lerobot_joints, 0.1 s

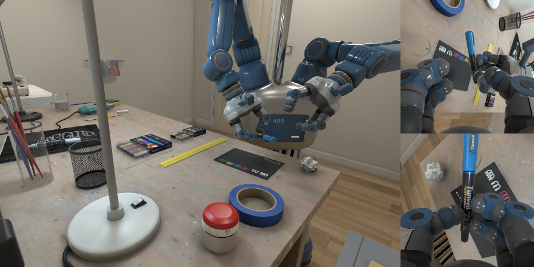R joints 10 41 -17 103 51 37 13, 512 -233 104, 28 51 -81, 25 -86 -45, 6, tips 0 -15 108, 15 13 110, -15 14 110. L joints 25 81 67 90 109 -36 -41, 549 -134 164, 17 -76 -62, -16 -65 75, 40, tips 0 32 115, 15 -30 118, -15 -30 117. Torso joints 147. Camera 1102 -403 304, -94 2 -33, 2 100 2
{"right_j1.pos": 9.8, "right_j2.pos": 40.9, "right_j3.pos": -17.3, "right_j4.pos": 102.9, "right_j5.pos": 51.0, "right_j6.pos": 37.4, "right_j7.pos": 13.3, "right_grip.pos": 5, "right_thumb_x.pos": 0.0, "right_thumb_y.pos": -14.7, "right_thumb_z.pos": 107.7, "right_index_x.pos": 15.3, "right_index_y.pos": 13.4, "right_index_z.pos": 109.8, "right_middle_x.pos": -15.3, "right_middle_y.pos": 13.9, "right_middle_z.pos": 109.7, "left_j1.pos": 24.9, "left_j2.pos": 81.4, "left_j3.pos": 67.0, "left_j4.pos": 89.9, "left_j5.pos": 108.7, "left_j6.pos": -36.0, "left_j7.pos": -41.2, "left_grip.pos": 34, "left_thumb_x.pos": 0.0, "left_thumb_y.pos": 31.7, "left_thumb_z.pos": 115.5, "left_index_x.pos": 15.2, "left_index_y.pos": -30.4, "left_index_z.pos": 117.6, "left_middle_x.pos": -15.1, "left_middle_y.pos": -30.4, "left_middle_z.pos": 117.2, "t1.pos": 146.7}

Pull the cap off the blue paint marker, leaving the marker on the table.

{"right_j1.pos": 13.9, "right_j2.pos": 38.8, "right_j3.pos": -12.0, "right_j4.pos": 109.5, "right_j5.pos": 59.5, "right_j6.pos": 36.5, "right_j7.pos": 10.3, "right_grip.pos": 0, "right_thumb_x.pos": 0.0, "right_thumb_y.pos": -13.2, "right_thumb_z.pos": 106.2, "right_index_x.pos": 15.2, "right_index_y.pos": 11.7, "right_index_z.pos": 108.0, "right_middle_x.pos": -15.3, "right_middle_y.pos": 11.6, "right_middle_z.pos": 108.4, "left_j1.pos": 22.9, "left_j2.pos": 83.1, "left_j3.pos": 65.9, "left_j4.pos": 87.7, "left_j5.pos": 107.7, "left_j6.pos": -35.0, "left_j7.pos": -41.1, "left_grip.pos": 35, "left_thumb_x.pos": 0.0, "left_thumb_y.pos": 31.8, "left_thumb_z.pos": 115.2, "left_index_x.pos": 15.2, "left_index_y.pos": -30.1, "left_index_z.pos": 117.8, "left_middle_x.pos": -15.1, "left_middle_y.pos": -30.9, "left_middle_z.pos": 117.5, "t1.pos": 146.7}
